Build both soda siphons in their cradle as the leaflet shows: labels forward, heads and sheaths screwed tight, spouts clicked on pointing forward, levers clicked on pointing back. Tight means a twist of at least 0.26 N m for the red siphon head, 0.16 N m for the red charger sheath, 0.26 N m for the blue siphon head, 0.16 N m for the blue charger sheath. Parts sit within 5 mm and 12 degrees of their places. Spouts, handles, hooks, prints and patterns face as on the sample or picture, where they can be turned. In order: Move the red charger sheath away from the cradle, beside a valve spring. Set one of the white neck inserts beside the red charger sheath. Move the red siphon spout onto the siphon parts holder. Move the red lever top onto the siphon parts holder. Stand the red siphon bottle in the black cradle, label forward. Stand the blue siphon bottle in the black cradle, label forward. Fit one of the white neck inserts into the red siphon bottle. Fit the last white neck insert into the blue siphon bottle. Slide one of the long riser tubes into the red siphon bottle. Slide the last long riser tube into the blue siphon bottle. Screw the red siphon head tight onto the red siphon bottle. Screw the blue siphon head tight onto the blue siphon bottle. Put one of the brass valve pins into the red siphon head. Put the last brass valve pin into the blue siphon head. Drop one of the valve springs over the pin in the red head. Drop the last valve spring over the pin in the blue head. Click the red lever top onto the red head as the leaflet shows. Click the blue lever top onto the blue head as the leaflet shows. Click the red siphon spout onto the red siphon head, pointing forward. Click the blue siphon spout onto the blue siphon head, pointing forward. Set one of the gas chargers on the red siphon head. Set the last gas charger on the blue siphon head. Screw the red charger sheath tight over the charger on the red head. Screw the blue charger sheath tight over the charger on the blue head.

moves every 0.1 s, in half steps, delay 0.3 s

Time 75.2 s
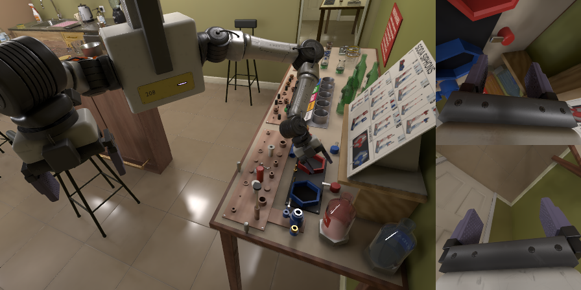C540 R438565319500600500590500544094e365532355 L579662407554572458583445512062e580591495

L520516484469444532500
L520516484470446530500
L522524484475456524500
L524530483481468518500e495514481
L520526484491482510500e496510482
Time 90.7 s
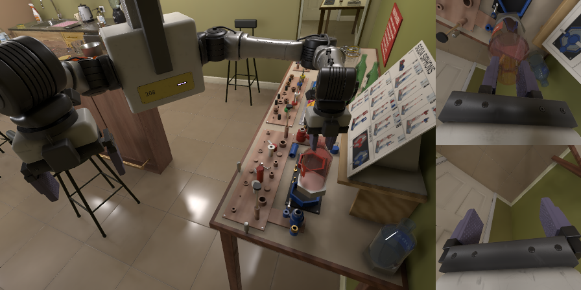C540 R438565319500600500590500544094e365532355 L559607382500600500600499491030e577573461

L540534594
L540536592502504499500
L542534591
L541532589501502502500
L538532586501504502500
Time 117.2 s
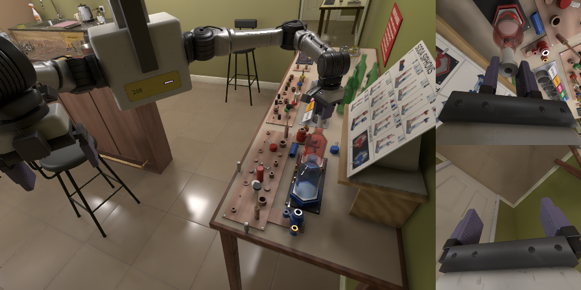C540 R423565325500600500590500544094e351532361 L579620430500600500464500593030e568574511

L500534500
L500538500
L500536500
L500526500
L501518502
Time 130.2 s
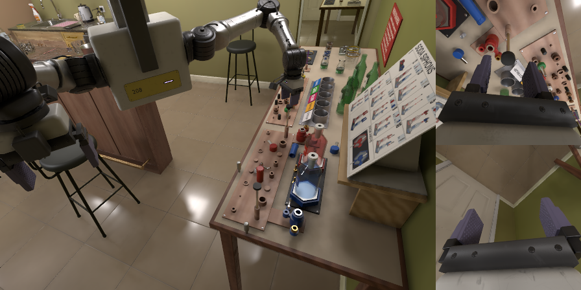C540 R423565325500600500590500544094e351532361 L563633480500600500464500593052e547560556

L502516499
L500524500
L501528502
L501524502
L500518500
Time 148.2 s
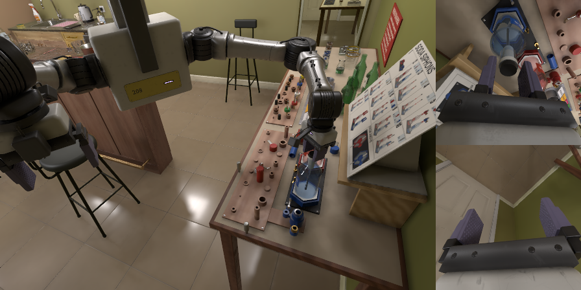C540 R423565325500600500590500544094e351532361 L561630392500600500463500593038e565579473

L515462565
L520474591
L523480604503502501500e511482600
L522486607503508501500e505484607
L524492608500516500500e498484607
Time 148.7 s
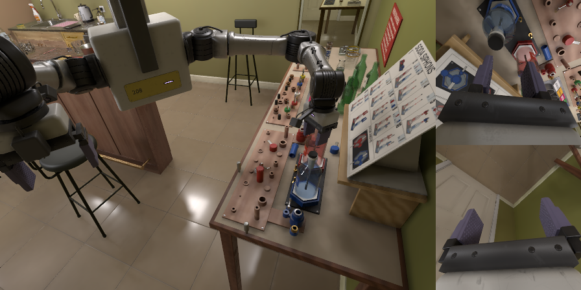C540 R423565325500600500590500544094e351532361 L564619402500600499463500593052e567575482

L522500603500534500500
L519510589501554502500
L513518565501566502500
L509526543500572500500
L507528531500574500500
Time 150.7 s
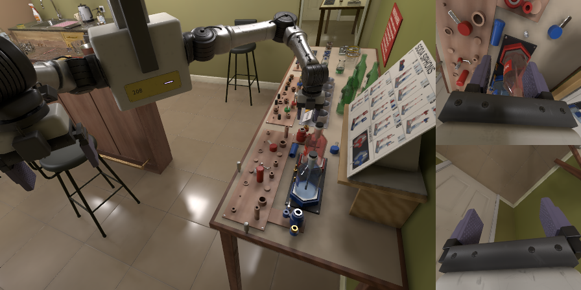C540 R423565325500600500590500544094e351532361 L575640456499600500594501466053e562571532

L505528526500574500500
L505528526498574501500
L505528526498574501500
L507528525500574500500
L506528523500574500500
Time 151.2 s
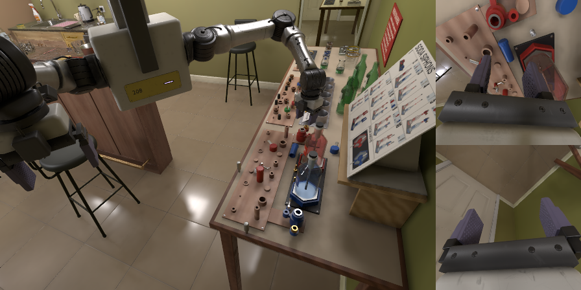C540 R423565325500600500590500544094e351532361 L577647462500600500550501414053e561570536

L504528524500574500500
L505528526500574500500
L505528526500574500500
L506532521500564500500
L504538518500550500500
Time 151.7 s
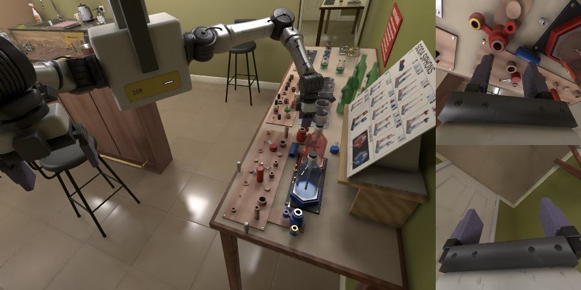C540 R423565325500600500590500544094e351532361 L578656470499600501476500403053e559569538

L502540510498532501500
L500532506500516500500
L500520500
L500508500
L500502500
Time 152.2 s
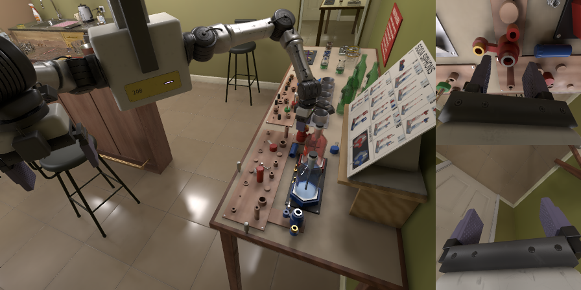C540 R423565325500600500590500544094e351532361 L579665474499600500440500420053e560570537

hold
hold
L500508500497500499500
L501516502
L501524502
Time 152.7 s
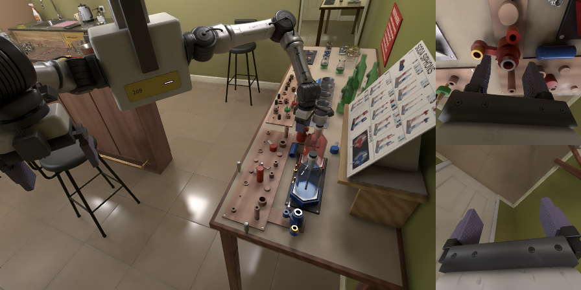C540 R423565325500600500590500544094e351532361 L579666474500600501439500421053e560571536

L502528499
L501526497
L500518500
L500510500
hold
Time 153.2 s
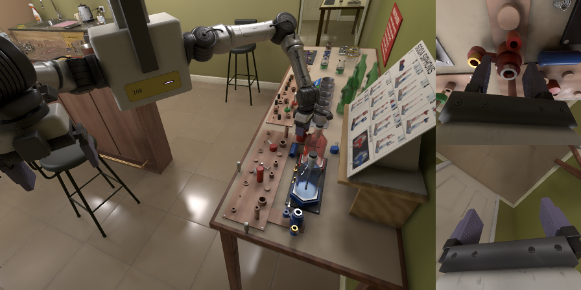C540 R423565325500600500590500544094e351532361 L579672474500600500439500421053e561573534

hold
L500498500500500500477
hold
L500500500
hold
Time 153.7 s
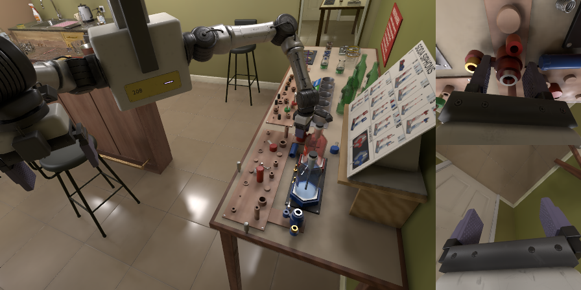C540 R423565325500600500590500544094e351532361 L579674474500600500439500421053e561574533

hold
hold
hold
hold
hold
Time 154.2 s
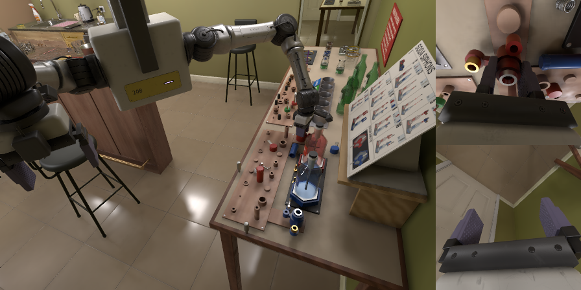C540 R423565325500600500590500544094e351532361 L579674474500600500439500421034e561574533

hold
L500490500
L499476498
L500456494
L500438487
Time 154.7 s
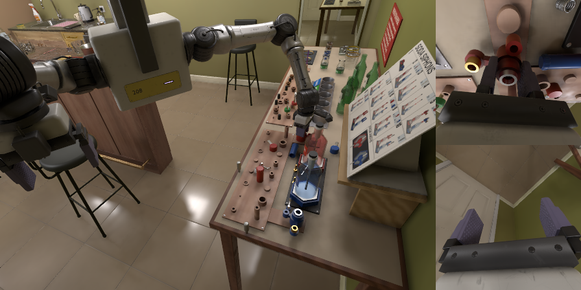C540 R423565325500600500590500544094e351532361 L579674474500600500439500421034e561574533

L500422470
L500412453
L499410445
L500410442
L500408441
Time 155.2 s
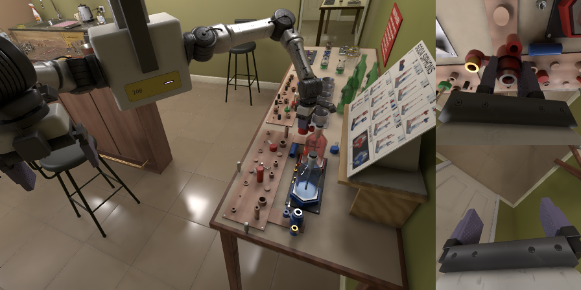C540 R423565325500600500590500544094e351532361 L579658469500600500439500421034e560570537

L500408441500498500500
L500408442500496500500
L500410442500490500500
L499416443500474500500
L499426449500456500500
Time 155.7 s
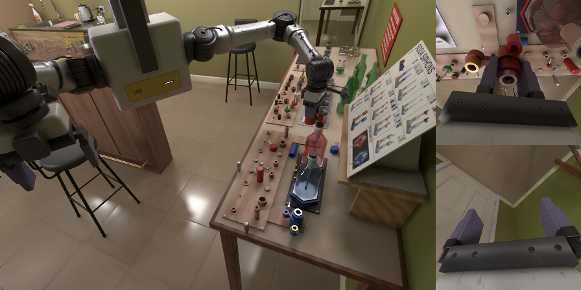C540 R423565325500600500590500544094e351532361 L579630452500600500440500420034e562571531

L499448462500442500500
L500472477500432500500
L500490487500428500500
L501498491500430500500e504496494
L500500494500430500500
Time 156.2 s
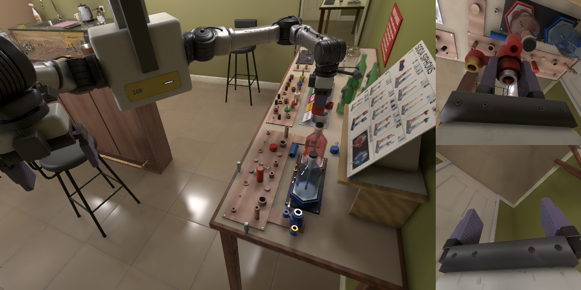C540 R423565325500600500590500544094e351532361 L579613440500600500480500402034e566573521

L500498494500428500500
L501500496500428500500
L501500496500428500500
L500500494500430500500
L500500494500430500500
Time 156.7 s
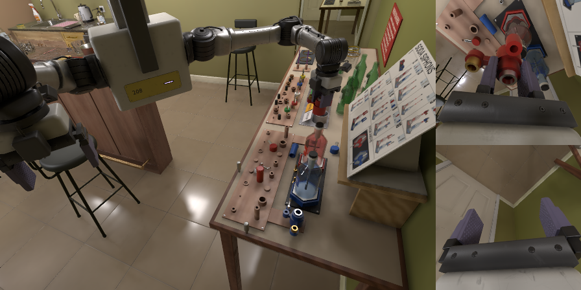C540 R423565325500600500590500544094e351532361 L579613438500600500540500408034e566572519

L500500494500428500500
L500500494500428500500
L500500494498428501500
L500500494498428501500
L500500494501430502500
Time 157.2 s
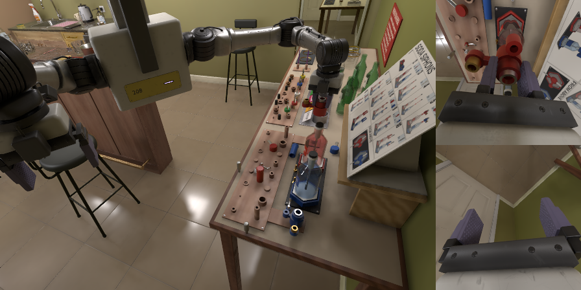C540 R423565325500600500590500544094e351532361 L579613437501600500588499453034e566573518

L500500494501430502500
L500500494500428500500e502494495
L500500494500428500500
L500498494500428500500
L500500494500430500500
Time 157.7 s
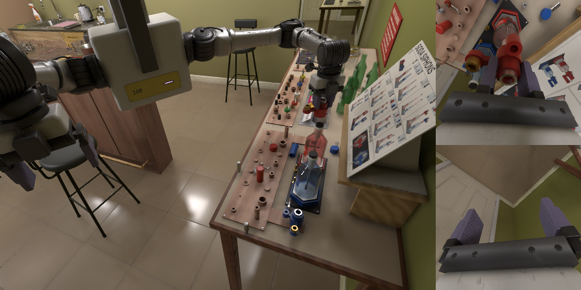C540 R423565325500600500590500544094e351532361 L579613435500600500598500519034e567574516

L500500494500430500500
L501500496500428500500
L501498496500428500500
L500498494500430500500
L500500494500430500500
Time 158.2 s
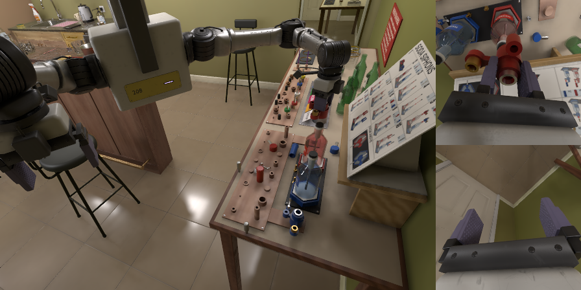C540 R423565325500600500590500544094e351532361 L579613433500600500565500576034e567574514

L500500494500428500500
L500500494498428501500
L500500494498428501500
L500500494500430500500e502496493
L502502493500432500500
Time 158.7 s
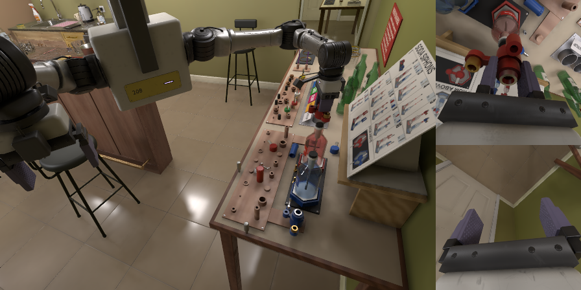C540 R423565325500600500590500544094e351532361 L579613432500600500496500600034e567575512

L502508495500442500500
L499518498500454500500
L499522498500472500500
L499520498500488500500
L500512500
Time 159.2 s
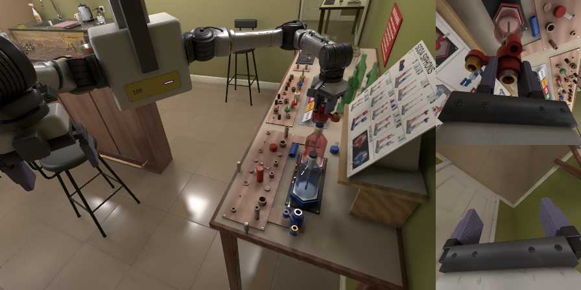C540 R423565325500600500590500544094e351532361 L579614430500600500446500584034e568574511

hold
L500500500
hold
hold
hold
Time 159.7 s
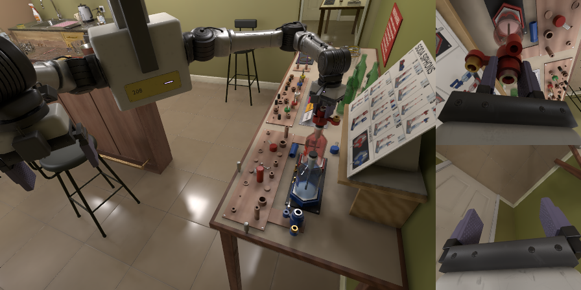C540 R423565325500600500590500544094e351532361 L579618430500600500438500579034e568575511

L500504500
L500510500
L499514503
L501516502
L500522500
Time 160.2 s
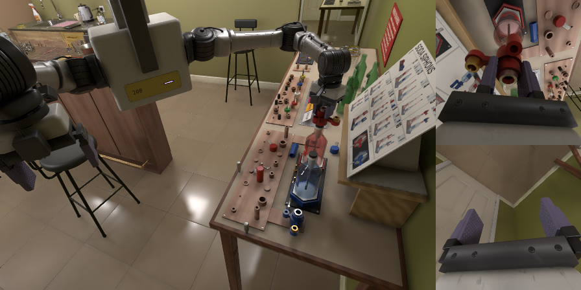C540 R423565325500600500590500544094e351532361 L579619430500600500438500579034e568576511

L500526500
L500522500
L500516500
hold
L500502500
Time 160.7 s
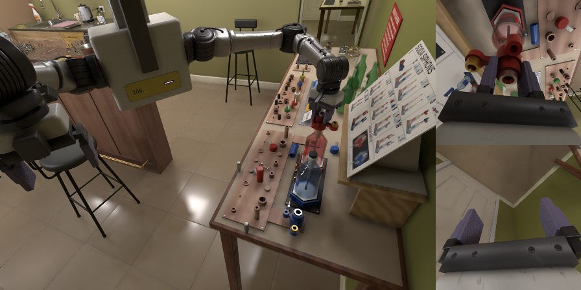C540 R423565325500600500590500544094e351532361 L579624430500600500438500579034e567577511

hold
hold
L500502500500522500500
L500502500500546500500
L500502500500572500500
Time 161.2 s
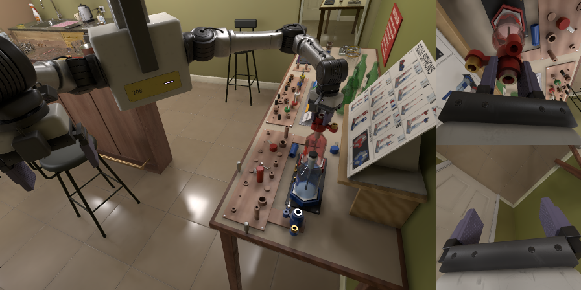C540 R423565325500600500590500544094e351532361 L579625430500600500438500579034e567577511

L500502500500594500500
L500502500500604500500
L500502500500604500500e501492502
L500502500500604500500
L500502500500604500500
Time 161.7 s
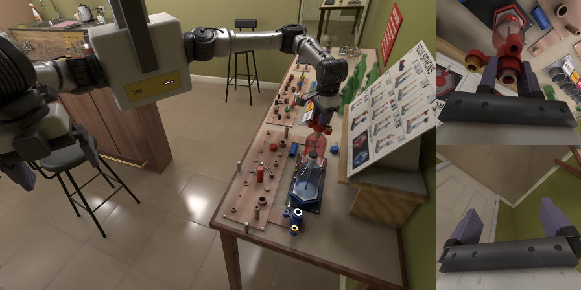C540 R423565325500600500590500544094e351532361 L579625430500600500504500600034e567578511

L500502500499604498500
L500502500499604498500
L500502500499602498500
L502502499499602498500
L502502499499604498500
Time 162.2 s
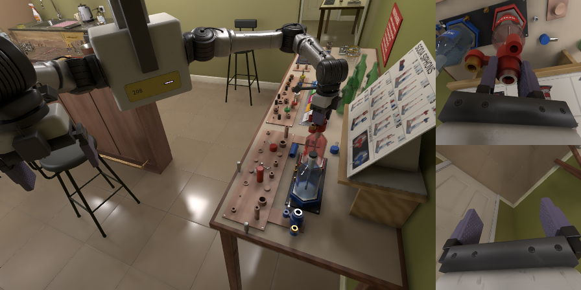C540 R423565325500600500590500544094e351532361 L579626430500600500580500560034e567577511

L502502499499604498500
L500502500499602498500e501492502
L500502500499602498500
L502502499499604498500
L500502500497604499500
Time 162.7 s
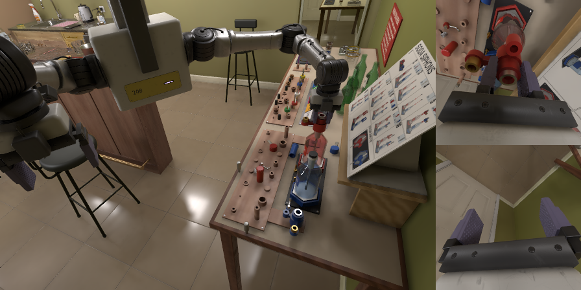C540 R423565325500600500590500544094e351532361 L579626430500600500595500468034e567577511

L500502500497604499500
L502502499497604499500
L502502499497604499500
L500502500497602499500
L499502498497602499500
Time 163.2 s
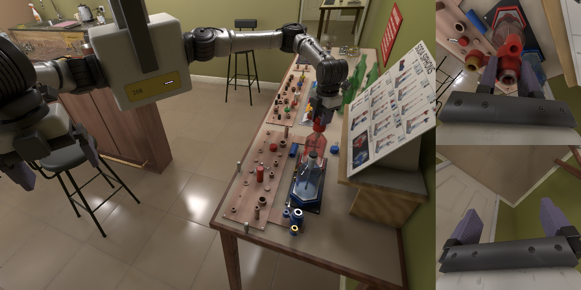C540 R423565325500600500590500544094e351532361 L579626430500600500517500401034e567577511

L499502498497602499500
L502502499498604501500e501492502
L502500499498600501500
L500500500497580499500
L500502500497558499510
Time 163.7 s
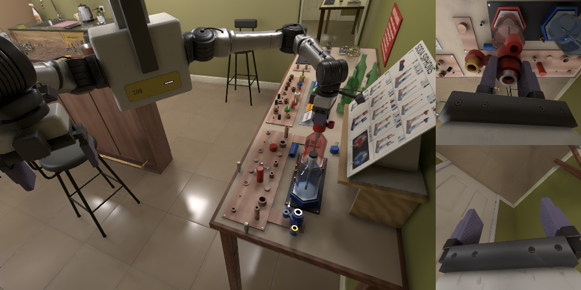C540 R423565325500600500590500544094e351532361 L579626430500600500435500424034e567577511

L502502499498532501509
hold
hold
L498498501500500500500
L498490501
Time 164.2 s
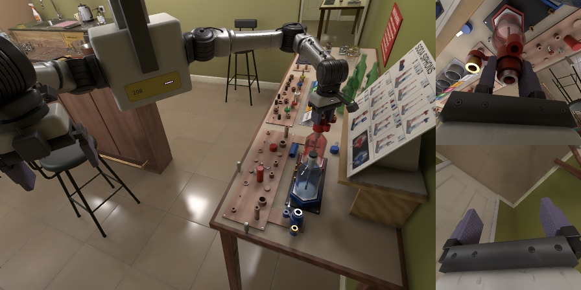C540 R423565325500600500590500544094e351532361 L579626430500600500405500470041e567576511

L500482500502496499500
L502486499502476499500
L499494498500452500500
L500500500500424500500
L500500500500402500500
